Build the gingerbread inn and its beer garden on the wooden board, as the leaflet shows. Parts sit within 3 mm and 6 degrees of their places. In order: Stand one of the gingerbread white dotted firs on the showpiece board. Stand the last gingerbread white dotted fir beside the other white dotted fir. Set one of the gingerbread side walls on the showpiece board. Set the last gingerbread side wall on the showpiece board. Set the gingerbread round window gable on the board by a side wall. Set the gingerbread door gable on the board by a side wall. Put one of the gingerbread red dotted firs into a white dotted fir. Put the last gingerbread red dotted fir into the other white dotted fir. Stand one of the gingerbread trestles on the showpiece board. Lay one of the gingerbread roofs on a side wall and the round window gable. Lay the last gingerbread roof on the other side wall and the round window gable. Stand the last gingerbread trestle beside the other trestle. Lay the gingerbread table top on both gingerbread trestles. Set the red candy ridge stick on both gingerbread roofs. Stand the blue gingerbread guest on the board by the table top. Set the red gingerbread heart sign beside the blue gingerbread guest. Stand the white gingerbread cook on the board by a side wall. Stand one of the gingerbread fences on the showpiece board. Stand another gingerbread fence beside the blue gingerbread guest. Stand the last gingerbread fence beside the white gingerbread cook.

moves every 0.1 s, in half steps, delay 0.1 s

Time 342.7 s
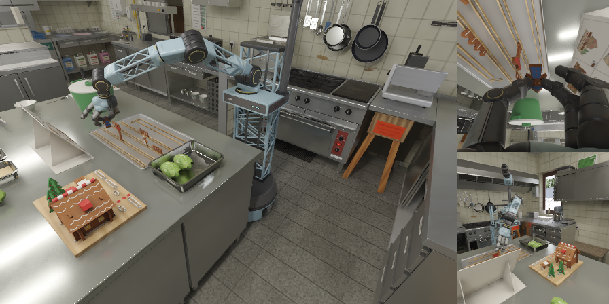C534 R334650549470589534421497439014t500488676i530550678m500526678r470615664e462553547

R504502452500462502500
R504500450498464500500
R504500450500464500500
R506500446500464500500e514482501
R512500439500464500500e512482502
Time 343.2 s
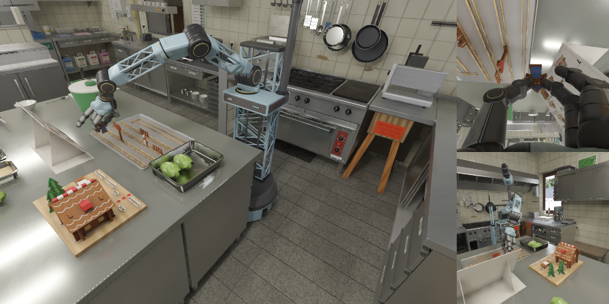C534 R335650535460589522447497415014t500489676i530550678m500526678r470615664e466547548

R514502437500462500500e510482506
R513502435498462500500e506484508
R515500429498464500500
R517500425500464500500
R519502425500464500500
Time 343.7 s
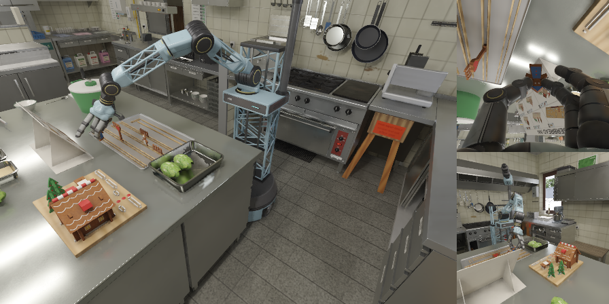C534 R339651516455589507479497402014t500488676i530550678m500526678r470615664e469543549

R521502423500464498500
R525500423498462498500
R525500423498462500500
R527500425500464500500
R531502423500464500500
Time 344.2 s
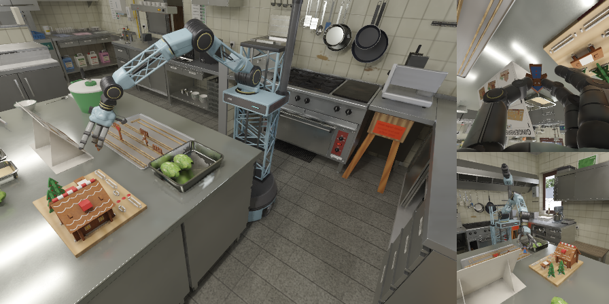C534 R345651494455589492514498401014t500488676i530550678m500526678r470615664e468541551

R531504423498462500500
R531502425498462498500
R533502427500464498500
R535506425500464500500
R535508427498462500500
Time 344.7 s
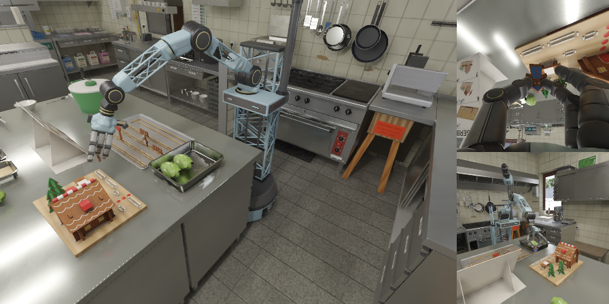C534 R355652473461590478547499412014t500488676i530550678m500526678r470615664e466542552

R533508429498462500500
R533514427500464498500e484528495
R531524427500464498500
R517544431498468500500
R500560446498476500500
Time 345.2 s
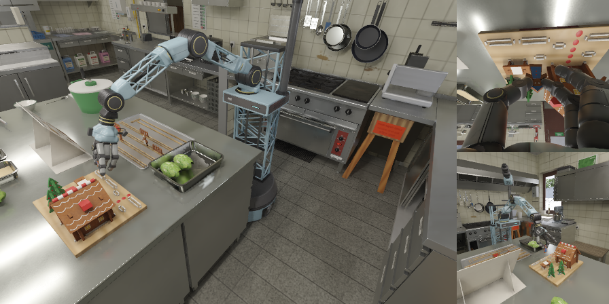C534 R364657452471590467574499433014t500488676i530550678m500526678r470615664e461549551

R487564463
R479560479498496500500
R482544491
R488530498
R496514500
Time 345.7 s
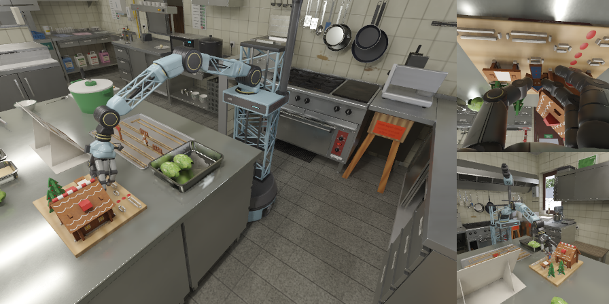C534 R361672445475590464580499440014t500488676i530550678m500526678r470615664e454567547

hold
hold
hold
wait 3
R500500500498500498500
R502500502498502496500
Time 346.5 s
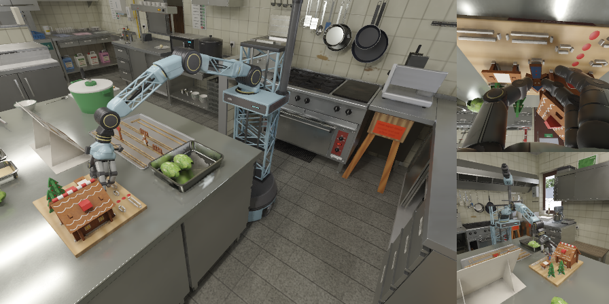C534 R360673445474590464580498439014t500488676i530550678m500526678r470615664e453569547

R502506504498502496500
R502512502498502498500
R500514500
R500512500498500500500
hold
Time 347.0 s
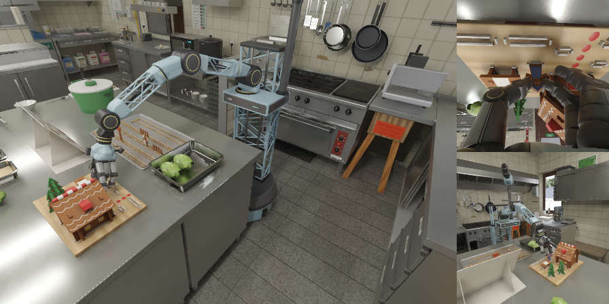C534 R361675445476590463579496438014t500488676i530550678m500526678r470615664e452569548

hold
hold
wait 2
R500502500500502500500
R500504500
R500504500
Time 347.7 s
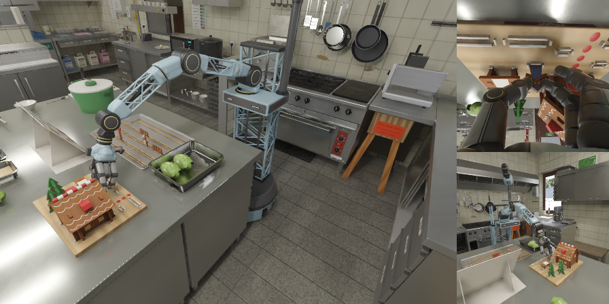C534 R361676445475589462578495438014t500488676i530550678m500526678r470615664e452569548

hold
hold
hold
Rt500493499m500506500
Rt500495498m500505499
Rt500495498
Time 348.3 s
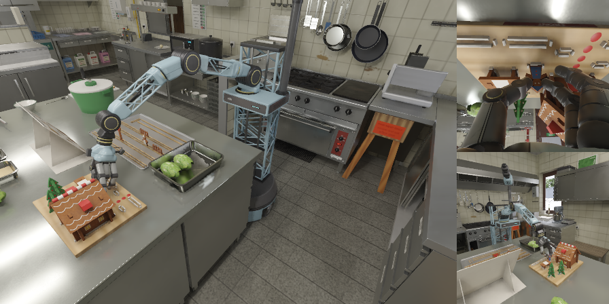C534 R361676445475589462578495438018t500486675i530550678m500528678r470615664e452570548

Rt500495500m500506500
Rt500497501m500507500
Rm500508501
Rm500507500
Rt500500501
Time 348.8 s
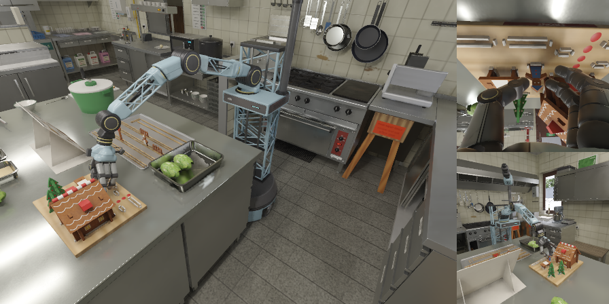C534 R361676445475589462578495438033t500481675i530550678m500537678r470615664e452570548

hold
Rm500501500
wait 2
R500486500
R500466500
R502440502
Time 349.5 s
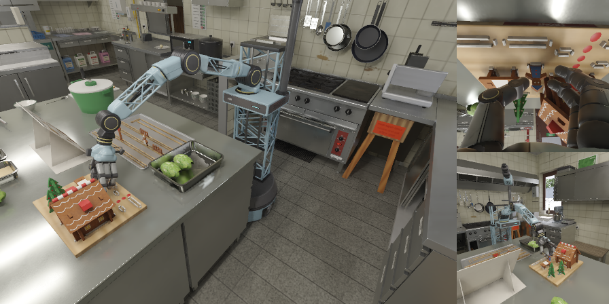C534 R361676445475589462578495438036t500481676i530550678m500540678r470615664e452569548

R504424510498504500500
R500438544496514496500
R493464580496526492500
R484486601494532490500
R484494601494534490500e509440536
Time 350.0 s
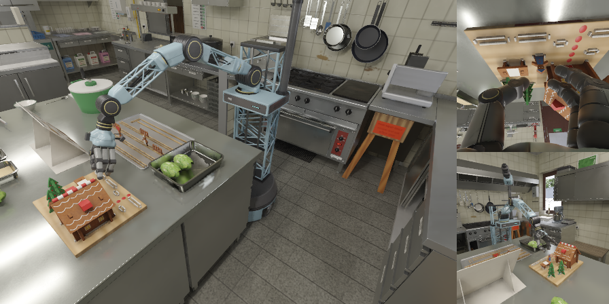C534 R360661455473589463571492430036t500481676i530550678m500540678r470615664e455553554

R482496603494536490500
R482498601494536492500
R482498605496534492500
R482498603496534490500
R482498603494536490500
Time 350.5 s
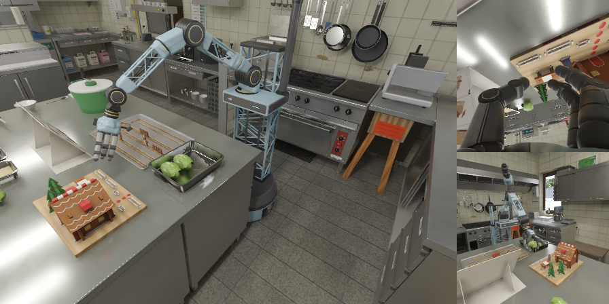C534 R355660482468589466543481412036t500481676i530550678m500540678r470615664e457539565

R484500603494536490500
R484498605496534490500
R486498605494534492500
R484500607494534492500
R486500605494534490500
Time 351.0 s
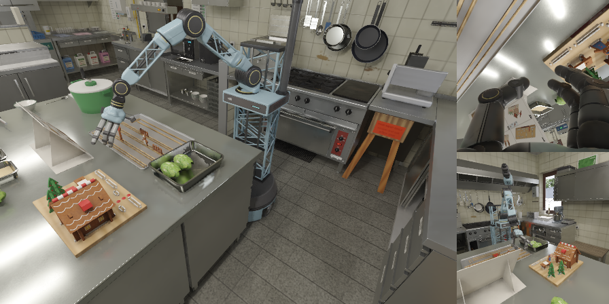C534 R350659511465589471510473404036t500481676i530550678m500540678r470615664e457530576

R486500605494536490500
R488498605496536490500e505482524
R488498605496534490500e503484522
R488502605494534492500e499486526
R488502603494534492500
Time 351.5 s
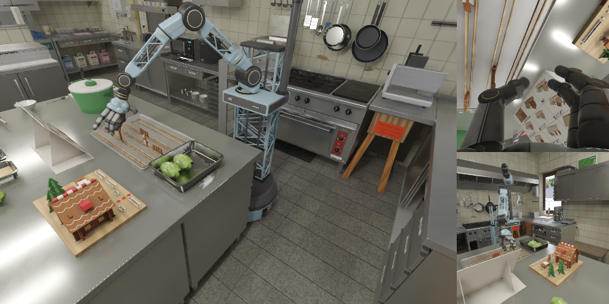C534 R347659540464591477476467409036t500481676i530550678m500540678r470615664e457524585

R492502598494532492500
R493506582496528492500
R495514564498522494500
R496516540498514496500
R499516522
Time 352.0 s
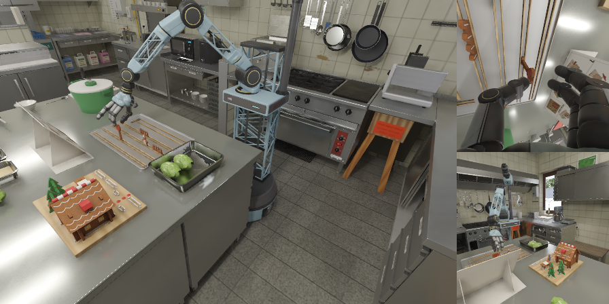C534 R344661564465592482450465421036t500481676i530550678m500540678r470615664e455522592

R500510510500502500500
hold
hold
hold
Rt500512497i500498500m500508500r500494505
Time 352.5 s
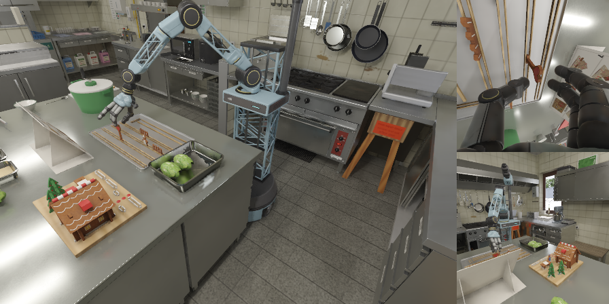C534 R344663567465592482447465423036t500481676i530550678m500540678r470615664e454523594

Rt500516493r500491506
Rt500516493r500491506
Rt500515493r500491506
Rt500511495r500491505
Rr500490505
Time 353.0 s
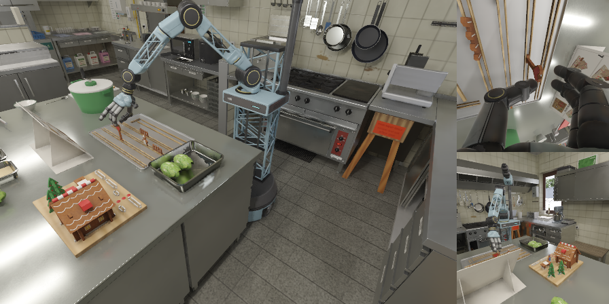C534 R344663567465592483447465423025t500499669i530549678m500548678r470605672e454523593

Rr500490505
Rr500490504
Rr500490504
Rr500490504
Rr500491503
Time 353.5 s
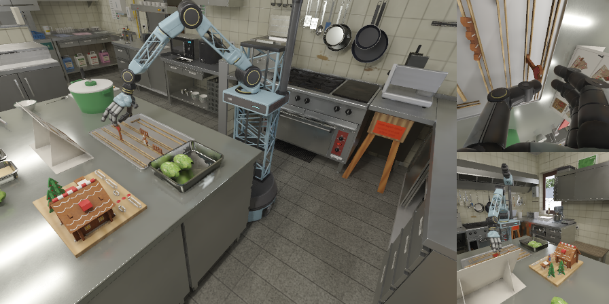C534 R344663567465592483447465423020t500505666i530549678m500548678r470589679e454523593

Rr500493502
Rr500495501
Rr500495501
Rr500495501
Rr500495501
Rr500496500
Rr500496500
Rr500497500
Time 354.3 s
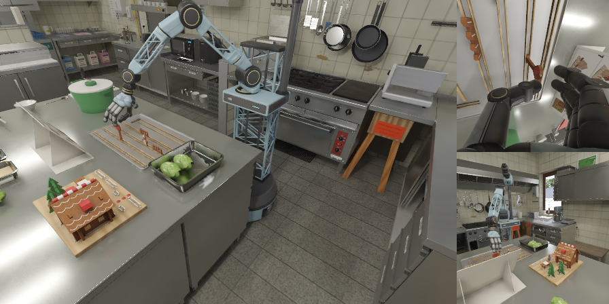C534 R344663567465592482447465423020t500505666i530549678m500548678r470574682e454523593

Rr500496500
Rr500496500
Rr500496500
Rr500496500
Rr500496500
Rr500496500
Rr500496500
Rr500496500
Rr500496500
hold
Rr500497499
hold
Rr500497499
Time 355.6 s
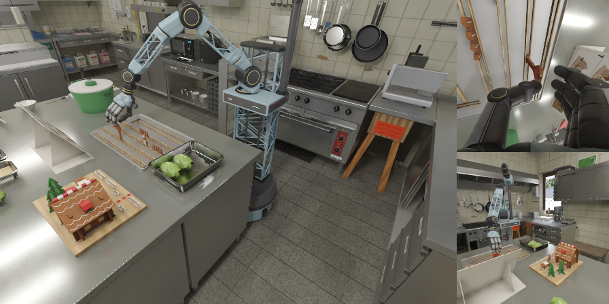C534 R344663567465592482447465423020t500505666i530549678m500548678r470559681e454523593

Rr500497499
R500506498r500496499
R500514498r500496499
R500528498r500496499
R500540500r500496499
R498542500r500496499
R498536498r500496499
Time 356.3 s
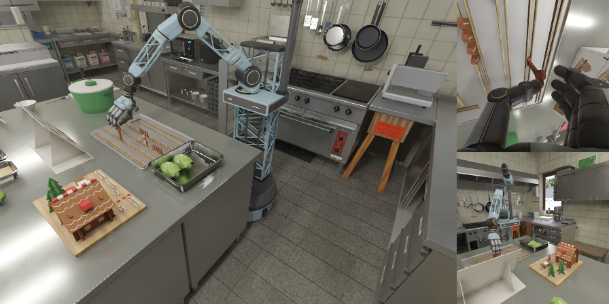C534 R344669567465592483447465423020t500505666i530549678m500548678r470553679e451526593

R498522494500500500500r500497499
R494510492
R494502492
hold
hold
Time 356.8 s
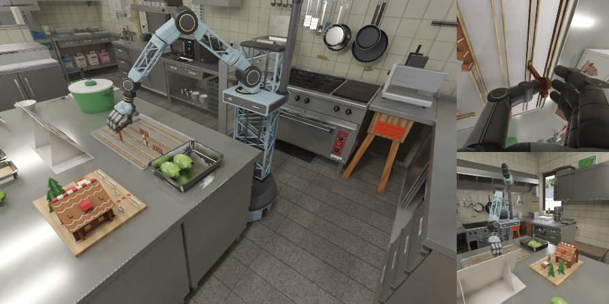C534 R342675565465592483447465423020t500505666i530549678m500548678r470549678e448529592

hold
Rm500499500
Rm500494501
hold
Rm500493501
Rm500493500
Rm500493500
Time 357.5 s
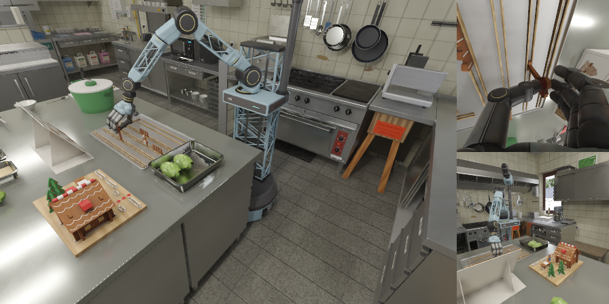C534 R342675565465592483447465423014t500505666i530549678m500542679r470549678e448529592

Rm500493500
Rm500493500
Rm500493500
Rm500493500
Rm500493499
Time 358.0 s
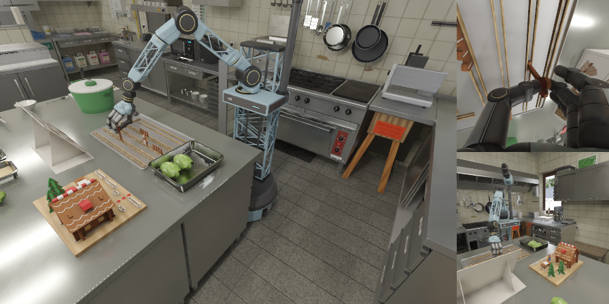C534 R342675565465592483447465423004t500505666i530549678m500532679r470549678e448529592

Rt500499501m500491498
Rt500497502m500491498
R500498500m500491498
R500492500t500497503m500491498
R500482498
